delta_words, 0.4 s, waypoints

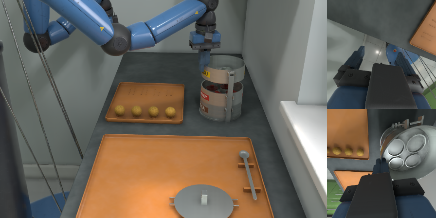R 139 495 1290, 0 100 1, 98 -1 20, 4. L -219 527 1655, 13 99 11, 13 9 -99, 94. Base. Camera 1494, 0 45 89, 100 0 0

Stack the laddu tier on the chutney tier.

R down 27 close 4 L right 0 B500500500
